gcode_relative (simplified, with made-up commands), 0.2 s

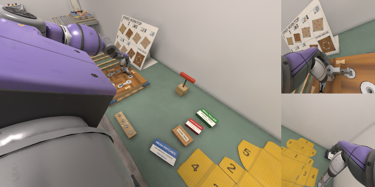R 277 -417 400, 0 0 -100, 99 -17 0, 96, tips 15 -12 123, 21 106 124, 4 106 125, -13 107 122. L 398 612 68, 1 -1 -100, -88 -47 -1, 28, tips 15 -23 124, 24 -66 125, 6 -66 126, -10 -43 55. Base. Head 53 49. Camera 114 62 505, 39 52 -76, 80 -60 0

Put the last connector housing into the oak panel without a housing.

T2 G91 G1 X-1.8 Y-0.5 Z-3.2 A0.2 B0.2 C0.0 S13.6
